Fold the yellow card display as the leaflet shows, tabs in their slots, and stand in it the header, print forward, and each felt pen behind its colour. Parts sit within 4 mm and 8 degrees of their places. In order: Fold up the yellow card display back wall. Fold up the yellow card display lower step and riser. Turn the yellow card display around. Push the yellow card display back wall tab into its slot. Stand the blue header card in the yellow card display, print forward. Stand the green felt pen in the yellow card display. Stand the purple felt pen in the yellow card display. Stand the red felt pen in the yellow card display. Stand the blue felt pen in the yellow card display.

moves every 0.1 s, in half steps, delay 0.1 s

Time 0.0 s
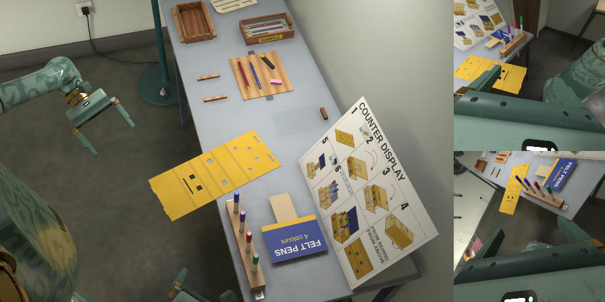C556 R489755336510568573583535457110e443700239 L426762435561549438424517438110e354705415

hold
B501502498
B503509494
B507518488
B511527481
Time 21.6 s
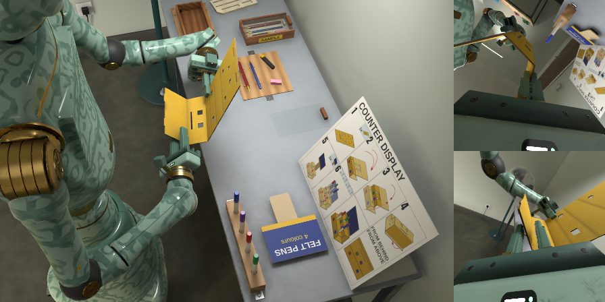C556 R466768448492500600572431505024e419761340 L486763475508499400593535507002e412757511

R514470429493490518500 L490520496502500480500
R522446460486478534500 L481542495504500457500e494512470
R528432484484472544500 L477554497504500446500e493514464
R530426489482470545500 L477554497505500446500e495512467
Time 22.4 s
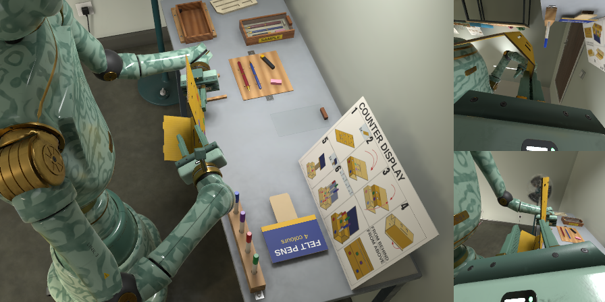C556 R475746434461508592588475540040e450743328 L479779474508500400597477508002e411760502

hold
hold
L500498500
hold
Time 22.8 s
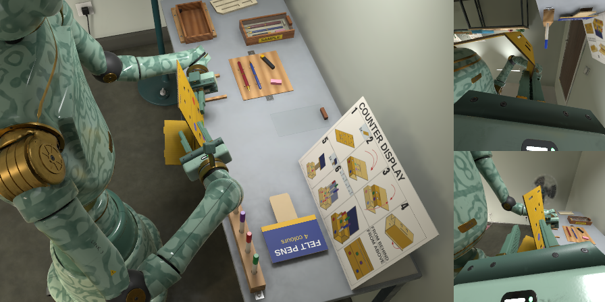C556 R476745434459508591588477542040e451743329 L479780474508500400597475507002e410760501

L500498500
hold
R496502506504510500485
R491506519510526502500
R488506529512538504500
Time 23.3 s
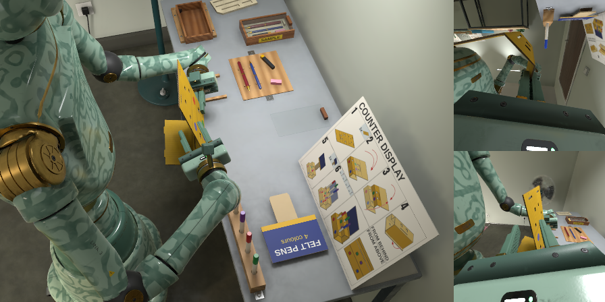C556 R475746436467505594591476533025e447745328 L479780474508500400597475507002e411760501

R489506531514542503500
R490504539512534502500
R490502554507518501500
R493500551
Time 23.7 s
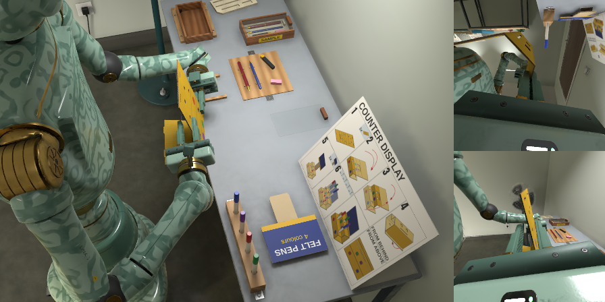C556 R473746444489497599597476510025e437753331 L479780474508500400597475507002e411760501

R496500528500502500500
R498500505500502500475
hold
hold
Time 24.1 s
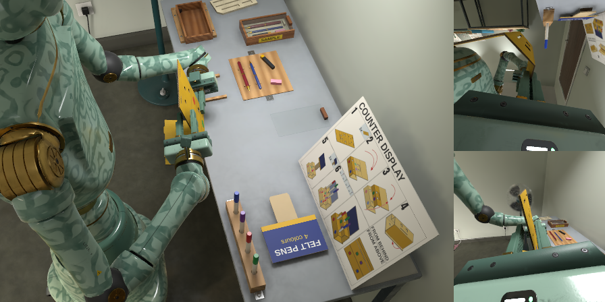C556 R472747448490497599597476509003e437754333 L479780474508500400597475507002e411760501

hold
R504500498499500498500 L501500497498500512500
R511500491500500496500 L504502490497500534500
R518500486500500494500 L506502484495498550500
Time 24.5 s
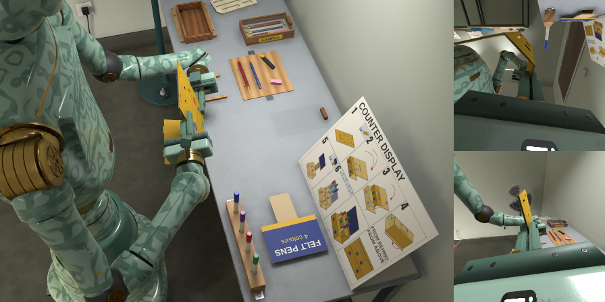C556 R473747447490497599596475509003e437753333 L479780473508500400599486508002e411760502

R520500485499500492500 L507500482495498554500
R520500485499500492500 L508498484494498557500
R518502486499498492500 L508496484494498557500
R518502486499498492500 L510494483494498557500
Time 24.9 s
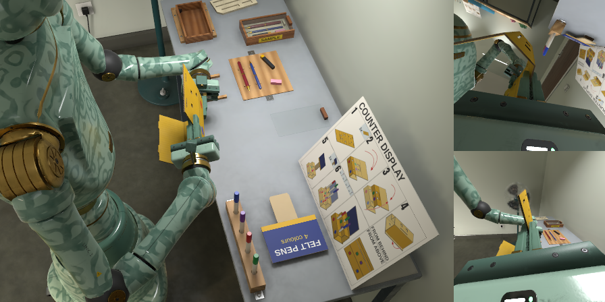C556 R478747444490497600595469508003e438753333 L481780469508499400596526508003e410760503

R520504485499500492500 L510492483494498557500e499500498
R518504486500500494500 L510488483494498557500
R518504486500500494500 L510486483494498557500
R518502486497500493500 L513484484494498557500
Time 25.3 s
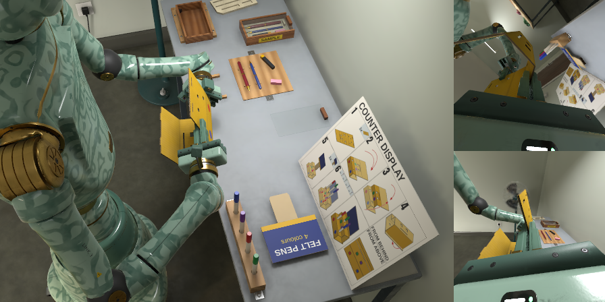C556 R482747441491497600593464508003e439752332 L483778466510499400577563507003e410760504

R518502486497498493500 L515484483494498557500
R518504486497498493500 L516484482494498557500
R518504486499498492500 L517482484494498557500
R518502486499500492500 L520480485495500556500
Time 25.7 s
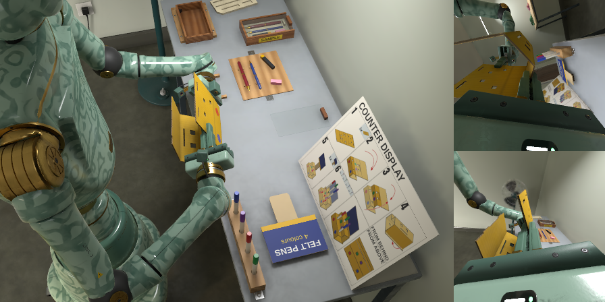C556 R487748437491498600591459508003e440751332 L486775462510499401545589504003e411759506

R518502486498500494500 L520480485495500554500
R513502490498498494500 L516484487494498544500
hold
hold
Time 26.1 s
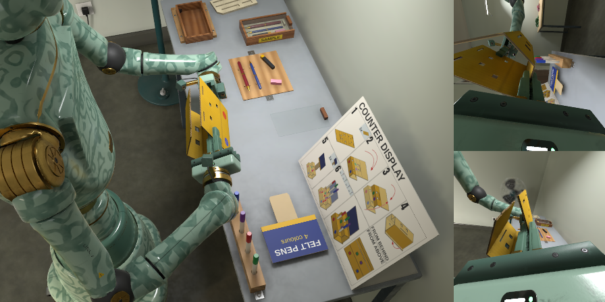C556 R490748435491499600589455508003e442751332 L489772460511499401518598501003e413758508

L500498500500500500500
hold
hold
hold
hold
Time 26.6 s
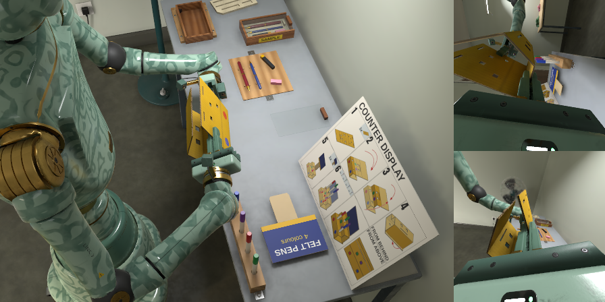C556 R490748435491499600589455508003e441751332 L489772460510499401518598501002e413758508

R498500501500498504500 L498502501
R500502506498498520500 L487512505501500491500
R503504512497498538500 L474522511500500480500
R504504514496498547500 L468524511503500475500
R504504514494498548500 L466522512503500475500
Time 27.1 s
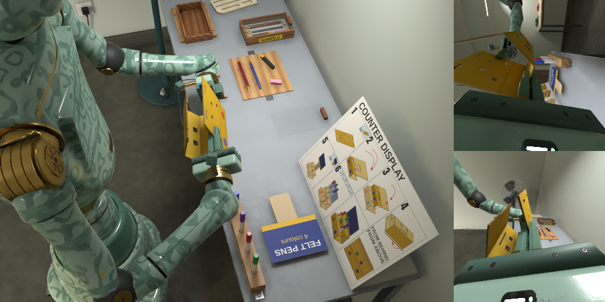C556 R491749437491499600596472509003e444749332 L486775461511499401527596502002e409759508

R504504516494500548500 L468518511503500475500e475510491
R504504516496500547500 L469516513503500475500
R504504514496500547500e515496505 L468512511503500475500
R504504514495500545500e513496505 L468508511503502475517
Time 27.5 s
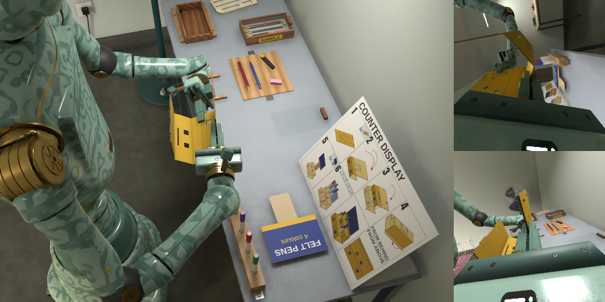C556 R492750440491499600599508509003e448748333 L479779464511498401545589503002e403761506

R501502508496500528500 L480504509502502484500
hold
hold
R502498499500500500500 L499498507
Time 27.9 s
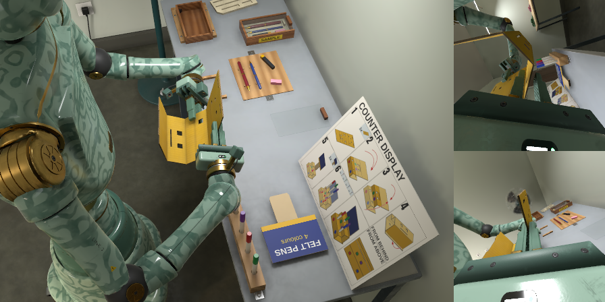C556 R492750442491500600597524509003e449747333 L476780465510498401553585504019e402762507

R500498500 L493498544
R499500503502500504500 L481494579498496501500
R501502508500500520500 L457472568489480505500
R503502512497500538500 L432446535480462510540
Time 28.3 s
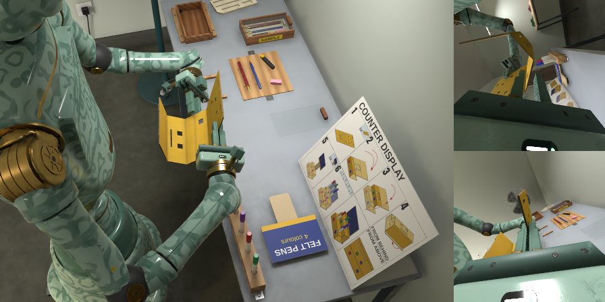C556 R492750442491500600596527509003e449747334 L473778476513497401552585504019e395760513

R503502512495500545500 L416434518475454513540e335514454
R503502512496500547500 L413430515474454511540e340500435
R506504515496500547500 L416432516474454511540e350484422
R507504517496500547500 L423438517474456511530
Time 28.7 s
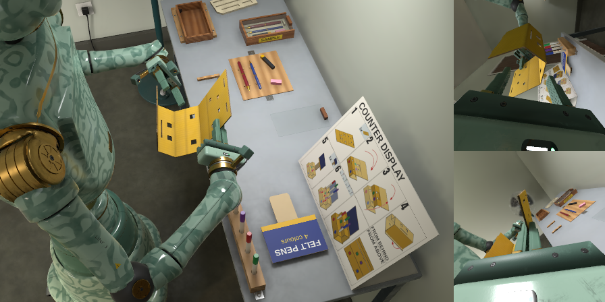C556 R493751445491500600582557508003e453745335 L456765480545485412543590506093e361761501

R504504516496500547500 L449460513481472506500
R504504514497500545500 L480484504
R504504509496500528500
hold
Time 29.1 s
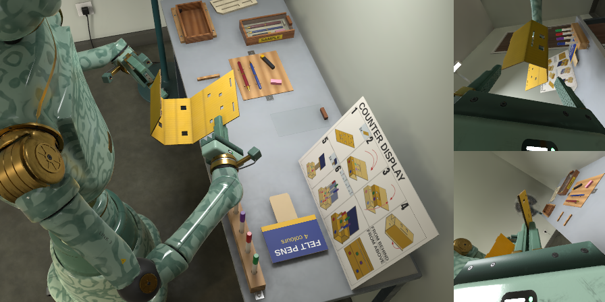C556 R494752448491499600559581506003e456743336 L448758482559478423538592503110e351757494

hold
R497498499500500500500
hold
hold
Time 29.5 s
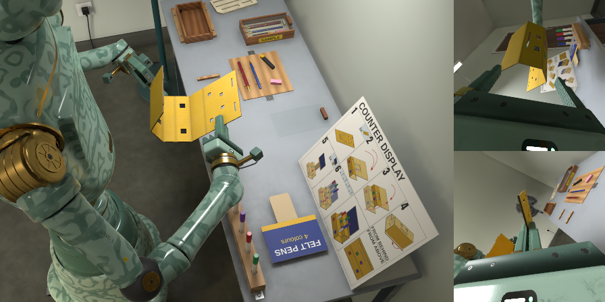C556 R494752448491500600557582505003e456743336 L448758482559478422539592503110e351758494

L508496458500500496494
L518492419500500489500
L527488409500498489500e521512426
L529488425500498494500e523508436
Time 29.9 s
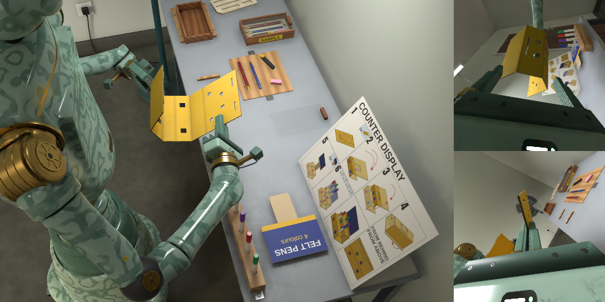C556 R494752448491500600558582505003e456743336 L451757471558475423543590503104e354759484

R500500500 L519492457
L507496486500500500486
L504500500500500515500
L512500502498500531493
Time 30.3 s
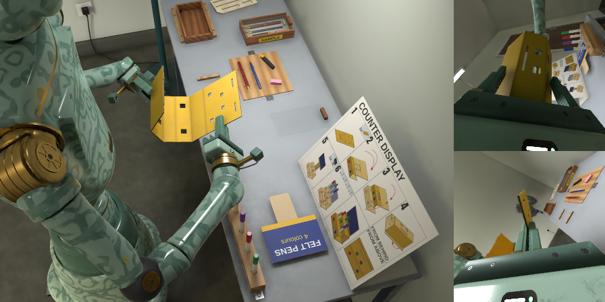C556 R494752448491500600557582505003e456743336 L454756464558474423544590503090e355760480

L516500502495500541500
L516502502495500545490
L514504503496500547491e495500528
L512504504497500545490
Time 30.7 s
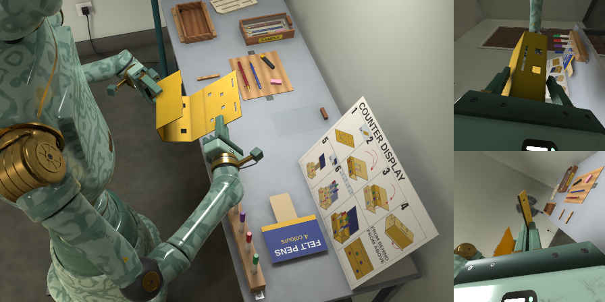C556 R494752448491500600558582505003e456743336 L457756464563491423514599500073e353759485

L512504502498500536500
L507504501497500525483
L504502500499500513500
L502500499499498503500
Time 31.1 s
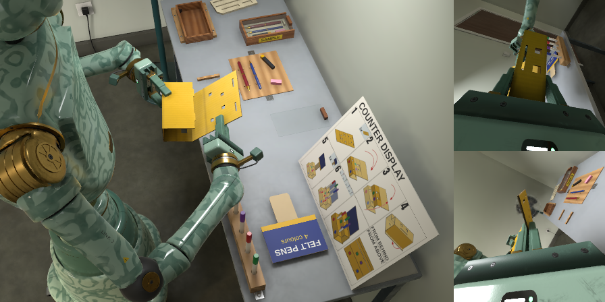C556 R494752448491500600558582505003e456743336 L459757464563505423490600498058e354759491

R499500503501498497500 L498504501501500482500
R500502504 L495506504502500464492
R500502506500500496500 L495508504503500455500e510504461
R501502508501500493500 L499506507503500455500e518508466
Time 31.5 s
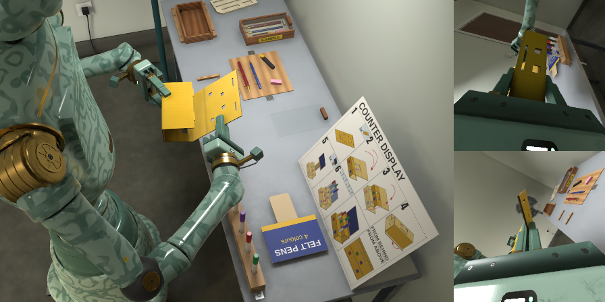C556 R495752449491500600559581505003e456744337 L459759465564497423505600500058e354760487

R503506516502500484500 L513494516502500462500
R506512526503500475500 L529480527500500474500
R505512526501500476500 L533462527497500499500
R500512522499498481500 L530452520495500524500
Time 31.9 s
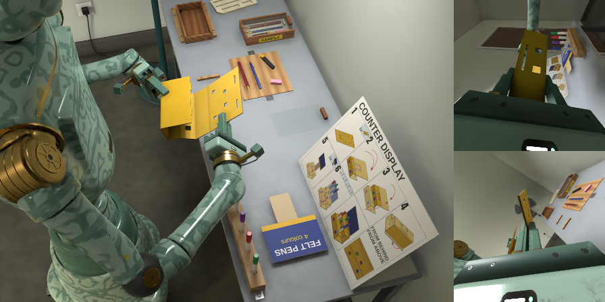C556 R497753452492498600569572506003e456746342 L462758469561486422525597502059e360762490

R499510518499498483500 L530448514494500537500
R501510517499500483500 L534448514492500538500e528498566
R503510516499500481500 L542452517492500538500e544496575
R503508516499498481500 L548454517493500540500e559492584
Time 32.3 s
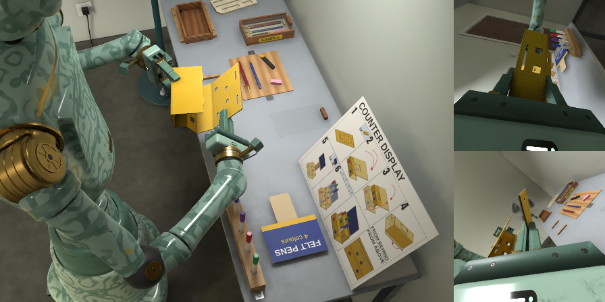C556 R497754456493498600577564506003e456748345 L468749473563503422496600501059e365760505

R501508517499498483500 L553458517493500540500e573486586
R501506517500498485500 L557462517493500540500e583478584
R501506517500498485500 L563470517493500540500e592472579
R500506515500496485500 L561476516494498537500e587468563
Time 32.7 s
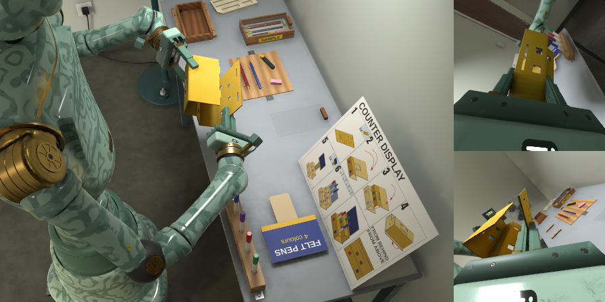C556 R499756459494499600584554505003e456749349 L479742477558521421465594499059e382755524

R498502510 L541484509495498524500
R496498506500496496500 L517492504
L504496500
hold
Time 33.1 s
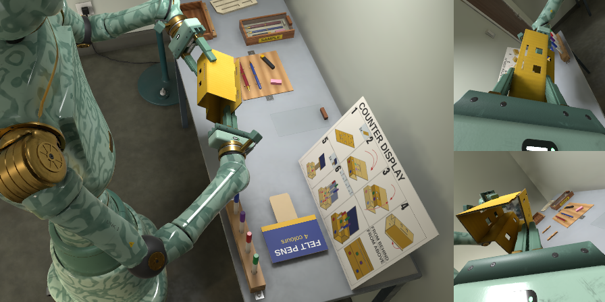C556 R499757461494500600587549505003e457749351 L485740479554529421450587497059e389752530

hold
hold
hold
hold
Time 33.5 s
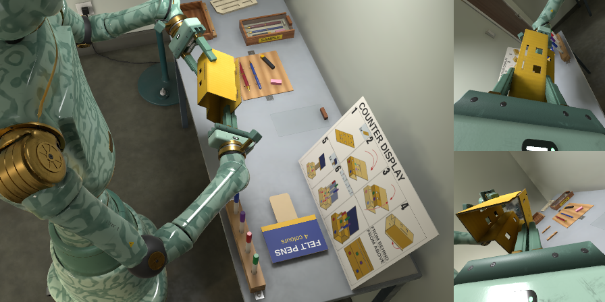C556 R499757461494500600587549505003e457749351 L486740479554528421451587497059e389752530

L506510498
L510520498500498500500
R496496502 L513520499
L513512499
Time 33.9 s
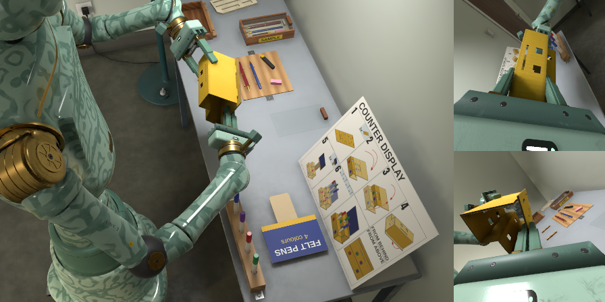C556 R499757461494501600587549505003e457749350 L487743479554528421450586497058e390753529

L508510499
L504510498
R493494503504496500500 L502510499
L501512497
